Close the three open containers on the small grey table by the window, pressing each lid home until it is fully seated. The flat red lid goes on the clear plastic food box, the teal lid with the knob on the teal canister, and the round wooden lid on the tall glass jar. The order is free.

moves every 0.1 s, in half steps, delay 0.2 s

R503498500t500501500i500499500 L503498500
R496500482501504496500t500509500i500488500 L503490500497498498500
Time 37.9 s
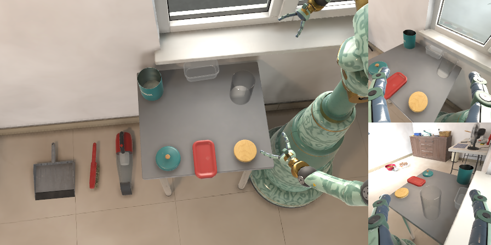C570 R588871485424521438437499577083t500451596i500549597e638803501 L562860361446535576578488561083t500550596i500451597e620797306

R487500452506508489500t500512500 L504478498492494497500
R469504428509512482500t500511499i500490499 L502458497488490496500
R449512422510514477500t500508499i500490499 L501444496483488492500
R431516426508514476500t500506500i500489500 L498434496482488491500
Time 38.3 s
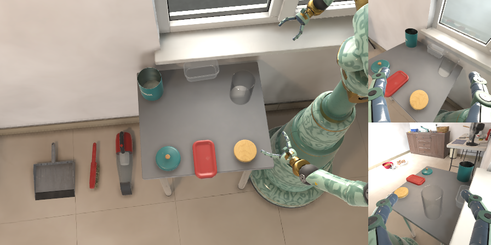C570 R586872478423527442440500580067t500460597i500538597e640801502 L562857361444539573576488564083t500550596i500451597e621795305

R417518434510514477500t500505500i500488500 L492428497483488492500
R410516446510514477500t500505500i500489500 L488426496486490492500
R406512455510514477500t500506500i500495500 L485426493488490493500
R401504464510514477500t500507500i500496500 L480428490489492494500
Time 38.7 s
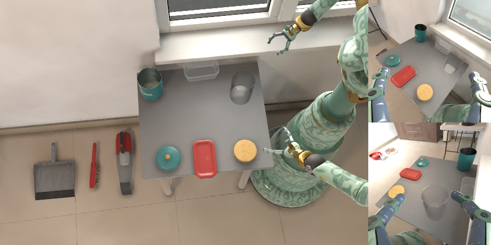C570 R568876462424546454450504587044t500469596i500524597e637808498 L561841360441552562569493572083t500550596i500451597e625783299

R398498472509514479500t500508500 L479430488489492494500
R397492479509514479500t500502500i500491499 L474430488491492495500
R397486486509514479500t500511498i500478493 L474432488492494497500
R396478493509512479500t500506499i500493498e413512478 L474434485492496497500
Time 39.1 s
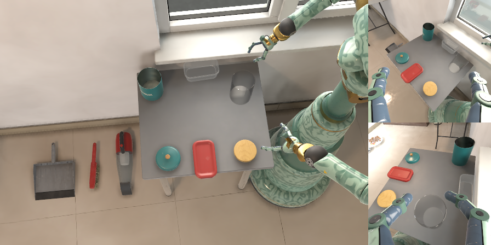C570 R549877456427558464459505591033t500477596i500521597e629814493 L556828357440559554564495576083t500550596i500451597e625776298

R397470499509512479500t500501500i500507501e408500482 L472434484492496497500
R400464506507512481500e407494479 L469436481494496498500
R404460509507512481500t500497501e409488477 L466436482496496499500
R407454516509512482500i500504501 L467438480497498498500
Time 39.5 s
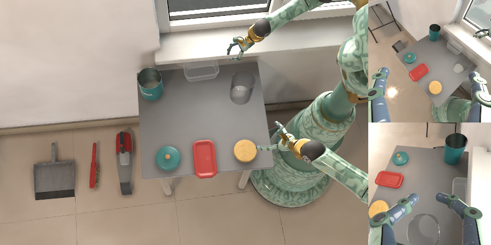C570 R526872455434571474468505595022t500481596i500514595e611817487 L550814354440563549562498579083t500550596i500451597e625770297

R408448520508512483500 L467440480497498498500
R415442525508512483500 L467444480
R422440528507512481500 L469450481497498500500
R441446528507512481500 L477458484497498500500
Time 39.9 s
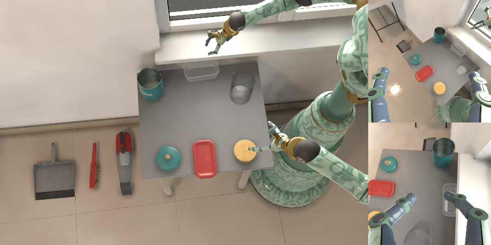C570 R506862458443580484477503597030t500479596i500520597e592814482 L542802349440565546560499580083t500550596i500451597e623769297

R464460520507510485500 L484466488498498499500
R486476512505506491500 L492478494
R498488506
hold
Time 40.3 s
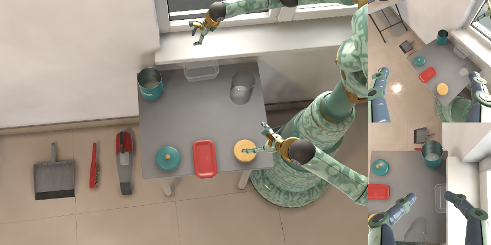C570 R494853463452588492485501599030t500479596i500520597e578806476 L537794346440566545559499580083t500550596i500451597e620769297

R503498502
hold
hold
hold
R506498502
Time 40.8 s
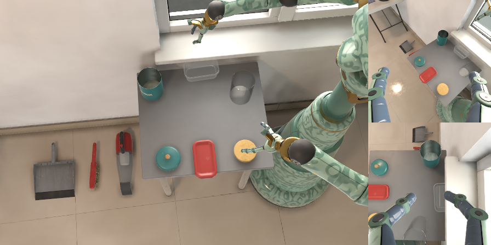C570 R494852464453588493485500599030t500479596i500520597e577805476 L537793345440566545559500580083t500550596i500451597e619769297

hold
hold
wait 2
R503502500 L503502502
R503510500e496512492 L503510502e497514500
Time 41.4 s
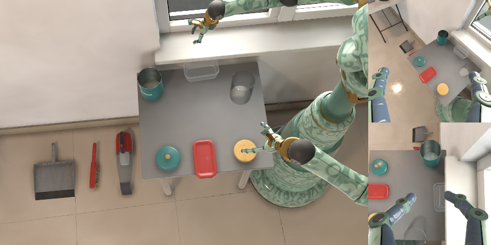C570 R494852464453588493485500599030t500479596i500520597e577805476 L537793345440566545559500581083t500550596i500451597e619769297

R504520501e496526489 L504520501e497526500
R503528502e497536490 L504528501e496538502
R502534501e496542489 L503534502e496544502
R503542500e496546489 L503542502e494548501
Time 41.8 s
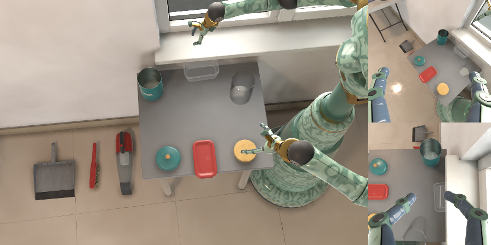C570 R494856464453588493485500599030t500479596i500520597e577808475 L537797345440566545559499581083t500550596i500451597e619771297

R504550501e497546488 L502548501e496550502
R504548501e497544488 L502546501e496548502
R503540502e496542489 L503542502e496544502
R503536502e496540492 L503538502e497544500
